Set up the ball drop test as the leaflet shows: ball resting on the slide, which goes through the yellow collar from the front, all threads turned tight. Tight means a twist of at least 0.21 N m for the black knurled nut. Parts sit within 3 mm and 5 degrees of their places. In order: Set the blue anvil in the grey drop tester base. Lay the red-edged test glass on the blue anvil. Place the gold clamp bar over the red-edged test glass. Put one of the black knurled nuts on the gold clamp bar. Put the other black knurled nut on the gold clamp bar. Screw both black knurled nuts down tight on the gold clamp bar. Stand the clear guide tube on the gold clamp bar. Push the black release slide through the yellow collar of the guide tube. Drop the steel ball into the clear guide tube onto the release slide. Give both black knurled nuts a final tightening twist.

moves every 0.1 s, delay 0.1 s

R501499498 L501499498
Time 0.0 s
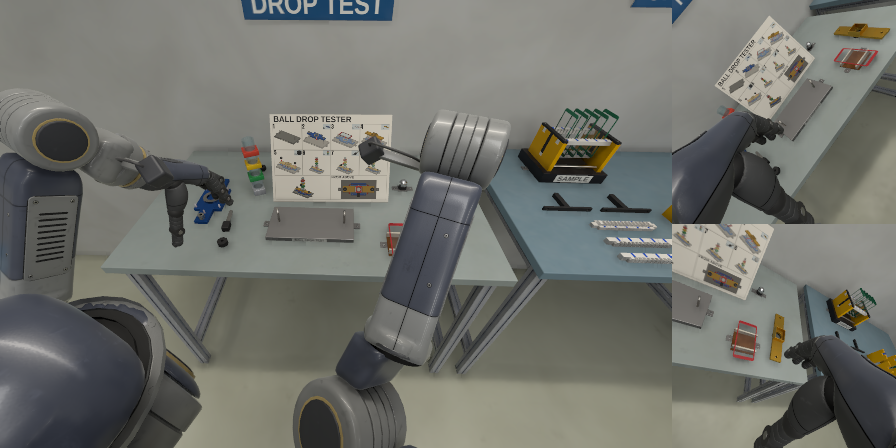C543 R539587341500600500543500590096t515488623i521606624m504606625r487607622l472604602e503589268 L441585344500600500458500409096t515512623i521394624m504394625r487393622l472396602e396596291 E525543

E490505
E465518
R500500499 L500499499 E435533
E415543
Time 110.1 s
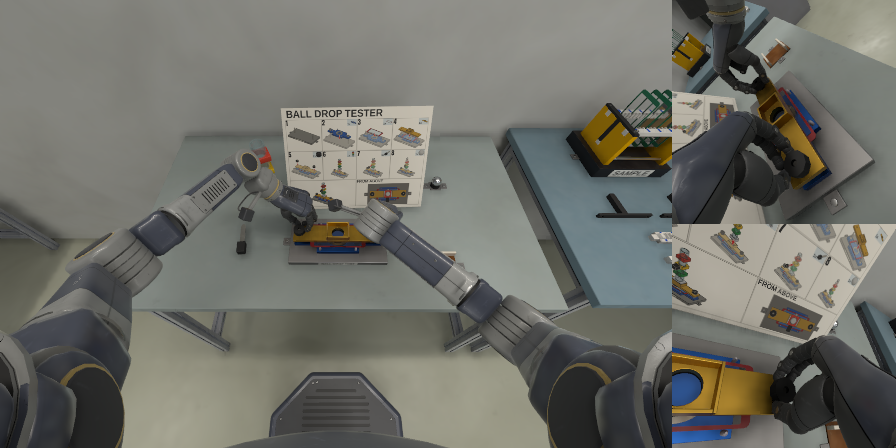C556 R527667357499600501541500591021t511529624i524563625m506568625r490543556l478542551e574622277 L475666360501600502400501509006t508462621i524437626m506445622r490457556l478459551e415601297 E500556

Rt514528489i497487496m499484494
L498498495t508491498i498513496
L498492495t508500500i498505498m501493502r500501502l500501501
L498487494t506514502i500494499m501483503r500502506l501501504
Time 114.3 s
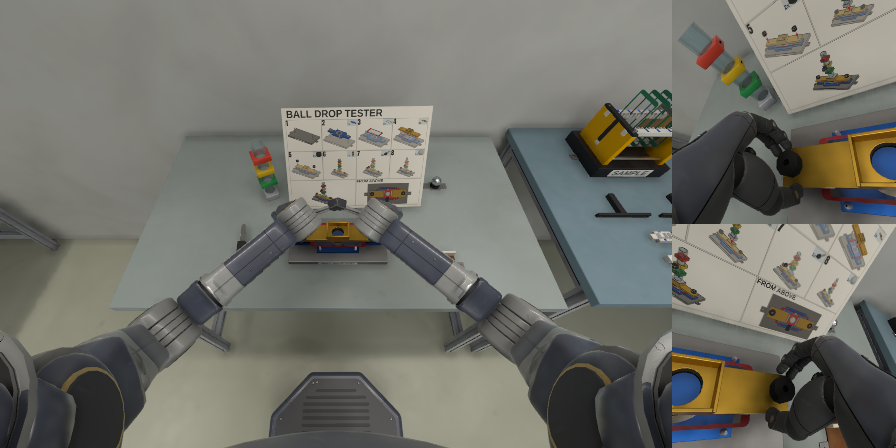C556 R527667357500600500542500591043t514518624i524576625m506576626r490540562l478540556e574621278 L473667357501600499542499409042t515482624i524425625m506425625r490460566l479461560e428623277 E500556

R502499500500463500500r500500502e526497485
R503499498500451500500r500500502
R502499498500449500500r500500502l501500501e538481498
R500499499500451500500r500500502l501500501
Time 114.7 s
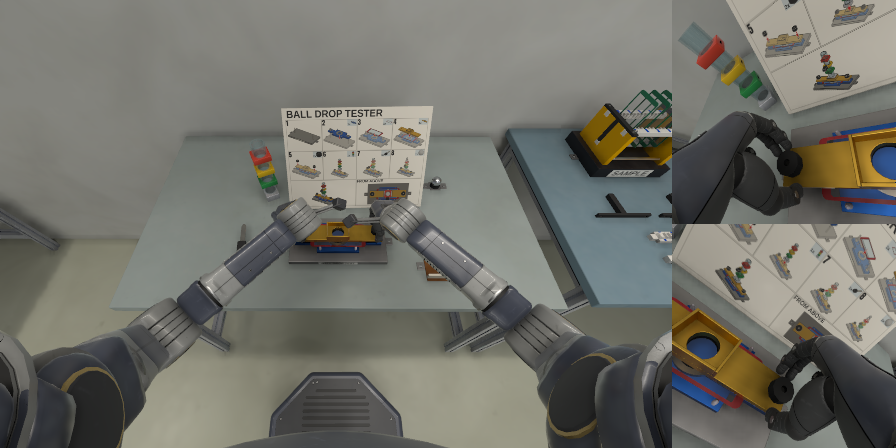C556 R528667357500600500488500599042t514518624i524575625m506576626r490540564l478540558e583620274 L473667357501600499542499409042t515482624i524425625m506425625r490460566l479461560e428623278 E500556

R500499499500456500500
R500499499500460501500l500499501
R500499500500462501500
R500499500500462501500
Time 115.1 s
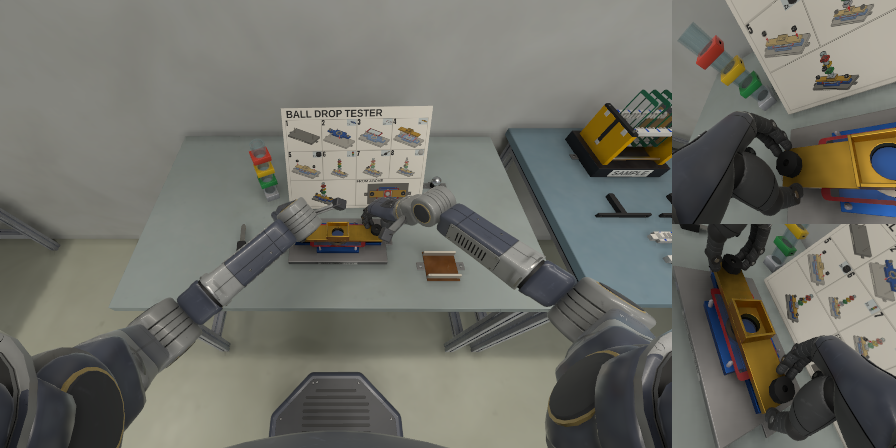C556 R528667357501600500430501572042t514518624i524575625m506576626r490540566l479539559e596607280 L473667357501600499542499409042t515482624i524425625m506425625r490460566l479461560e428623277 E500556

R500499499500462500500
R499498499500458500500
R499499499500453501500
R498498499500462501500
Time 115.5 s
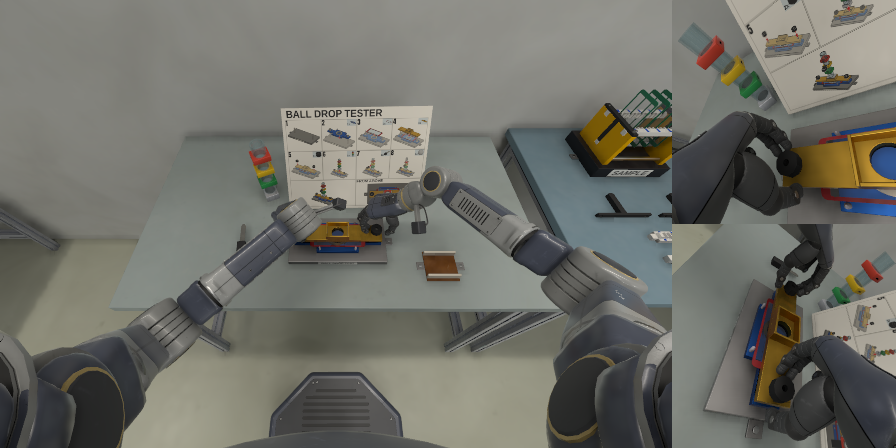C556 R528667357501600499402501518042t514518624i524575625m506576626r490540566l478539560e594601290 L473667357501600499542499409042t515482624i524425625m506425625r490460566l479461560e428623277 E500556

R498498499500482501500e487492516
hold
hold
R500499498501500500500
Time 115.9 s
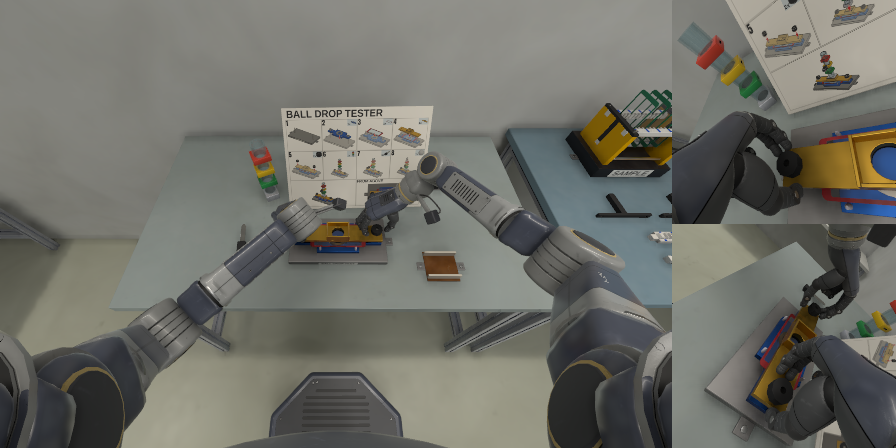C556 R528667357500600499400500493042t514518624i524575625m506576626r490540566l478539560e588598297 L473667357501600499542499409042t515482624i524425625m506425625r490460566l479461560e428623277 E500556

hold
hold
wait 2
L500499500
hold
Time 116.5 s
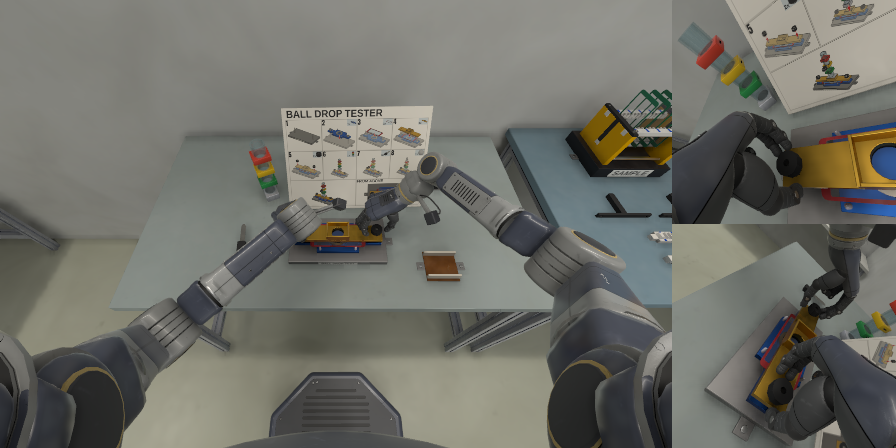C556 R528667357500600500400500493042t514518624i524575625m506576626r490540566l478539560e588598296 L473667357501600499542499409042t515482624i524425625m506425625r490460566l479461560e428623277 E500556

hold
hold
Rt501508501i500492500m500491500 Lt500492500i500508500m500508500
Rt501511501i500488500m500488500 Lt500488500i500512500m500511500
Rt500511500i500488500m500487499 Lt500488500i500512500m500511500
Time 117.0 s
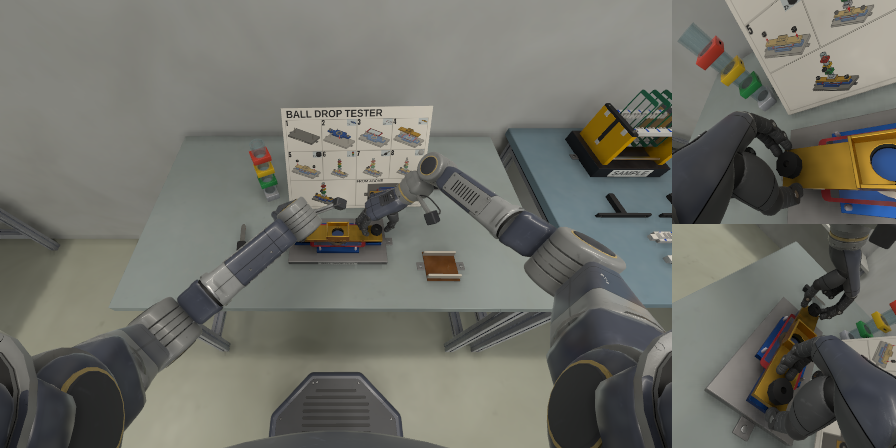C556 R528667357500600500400500493039t515519624i524574625m506574626r490540566l478539560e588598296 L473667357501600499542499409039t515480624i524426625m506427625r490460566l479461560e428623278 E500556

Rt500504500i500495500m500494500 Lt500491500i500503500m500505500
Rt500506498m500497498 Lt501496499i499504499m500501499
Rt502519494i499493497m500492496r500500498l501501498 Lt502484495i498510497m500507497r500499498l500500498
Rt503530490i498487496m499487494r500500497 Lt502479493i498513496m500510496r500500497
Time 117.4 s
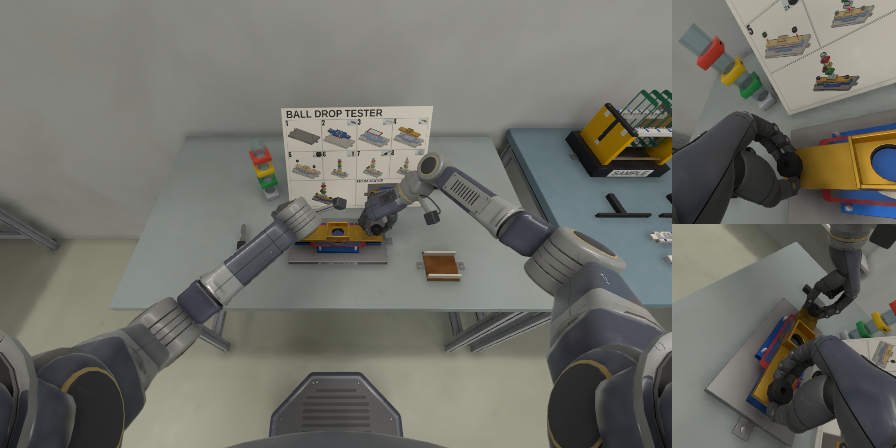C556 R528667357500600500400500493025t515525625i524565626m506565626r490540566l478539559e588598296 L473667357501600499542499409025t515473625i524433626m506434625r490460566l479461560e428623278 E500556

Rt503532488i498485495m499485493r500500497l501500497 Ll501500497
R500499498500510500500m499484493r500500497l501500498 L499499499500511500500t503478493i498514496m499511496r500500497e491499497
R500500499500529499500t504531488r500500497l500500498 L500499499500529500500r500500497l501499497
R500500499500541499500i497485495r500500497l500500498 L500499499500541500500m500509497r500500497e474497486
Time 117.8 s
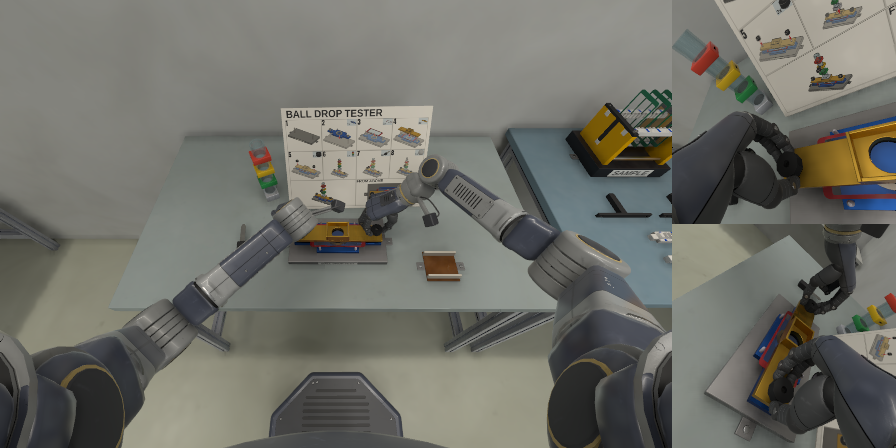C556 R528667357500600500400500505022t512527624i525564625m505565625r490540562l479539556e589599295 L473667357500600499530499405022t516472624i524434626m506437625r490460562l479461556e426623277 E500556

R500500499500544500500t509531488r500500497l500500498e515515470 L501499499500545499500t499475491i498516495m500509496r500500497l500500498
R500499501501539501500t511529489i497489496l500501498e504522471 L503499499500539499500t497472489i498520494m500510496r500500497l500500498
R502499503501528500500t513528490i498492497r500501497l500501498e497520479 L504499499501527499500t493472489i498522493l500500498
R501500500500493500500e500494507 L501500499500493500500t490472489m500506497r499499498l500499498
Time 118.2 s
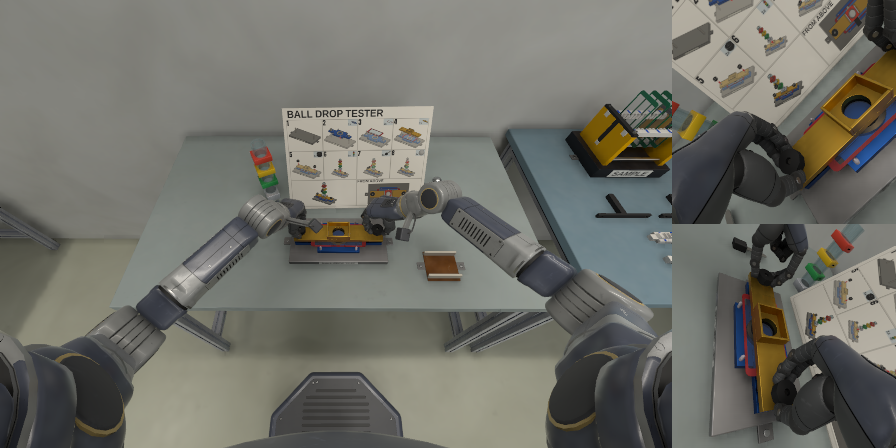C556 R528667357500600500419500559020t507528623i524559624m506566625r490540559l479540554e596606283 L473667358500600499473499404018t525470624i522431626m505442624r491460559l479460553e416620273 E500556

R502500499t516529490r500501498l500501498 Lt487472489
Lt487472488l500499499
Lr500499499l500499499
Rt513528490r500501499
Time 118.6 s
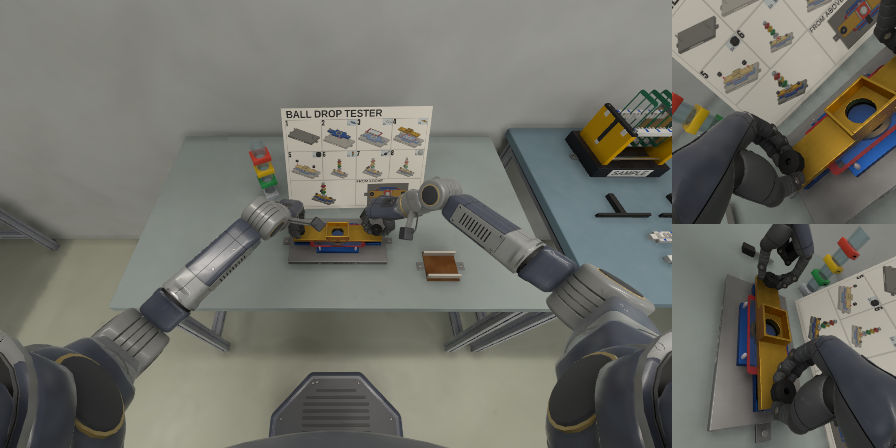C556 R527667357500600499413500549020t511528624i524561625m506566625r490541557l478541551e596605284 L472667358500600499484499401019t523471624i522432626m505441624r490459557l479459552e416621273 E500556

R501500500500505500500t513527490 Lt487474489i500518494m501505497r500499499l500499499
R502501501500519499500r499501499 Lt486475490i500518495m501504498r500498499
R502501503500533499500r499501499 Lt485476490
R503500503500540499500t512527490 Lm500503499
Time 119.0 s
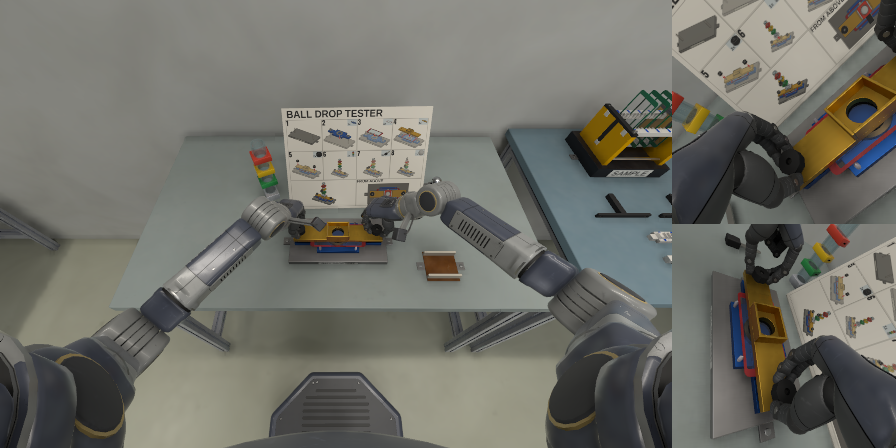C556 R528667357500600499423501564020t512528624i524560624m506567625r490542556l478541551e597605283 L472667358500600499485499401020t520471624i523432626m506440624r490457556l478458551e417621273 E500556

R504500503501539500500 Lt488477491
R505500504501530500500
R506500503500521499500t515528490i498494498 Lt489478491
R501500499500493500500 L502500498500500500500t503486496i497521493m500505498
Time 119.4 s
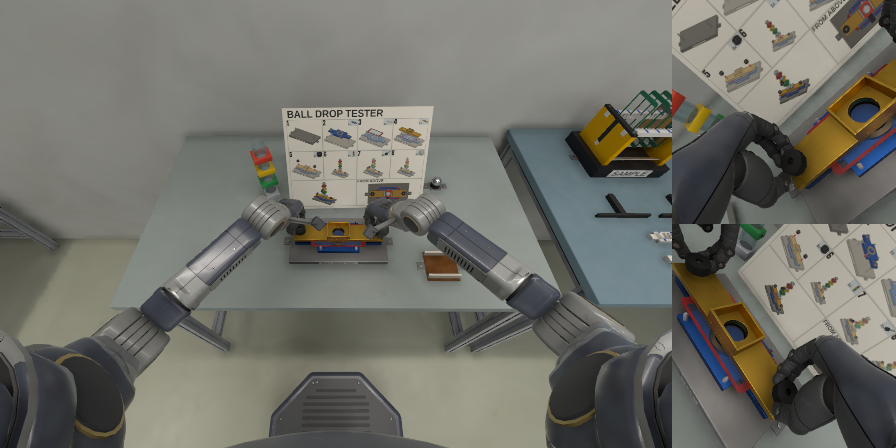C556 R527667357499600499460500592020t509527624i524558624m507567625r490543556l478541551e593613276 L472667359500600500485500401005t505458619i524434626m506443623r490457556l478458551e417621273 E500556

Rt518529490 Lt512492498i497517495m500507497
Rt504520492m499482492
Rt492513495i499493498m500485495 Lt511490497i497516495
Lm499506498
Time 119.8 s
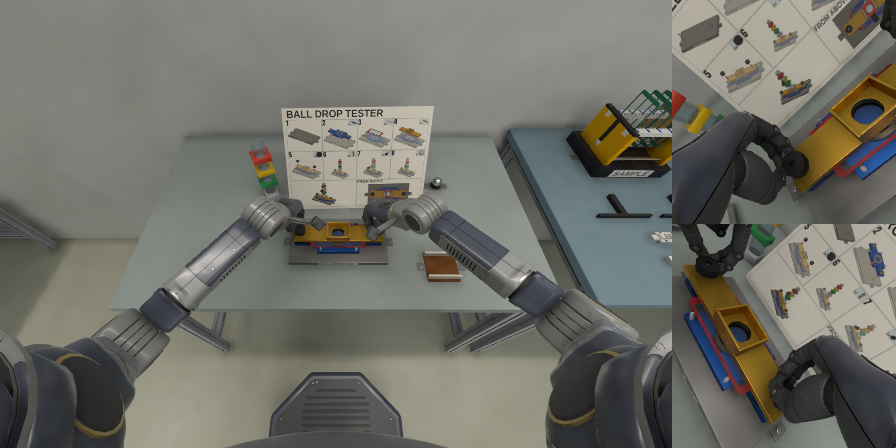C556 R526667357499600500451500587000t527548618i522557623m505563624r490543556l478541551e593612276 L472667358499600500485500401000t506456619i524436626m506445622r490457556l478458551e417621272 E500556

R505497497t495504499i500494498m500488496r500500501 Lt510496500i498513496m499503499
R506492497t493492503i501504500m501497498r500498502l501499502 Lt509500502i499512497m500501500
R505487498t490477505i501513501m501508499r500499505l500499504 Lt509503503i499510498m500499500
R505484498t489471505i501519501m501512499r500498508l500498505 Lt509505503i498508498m500499501
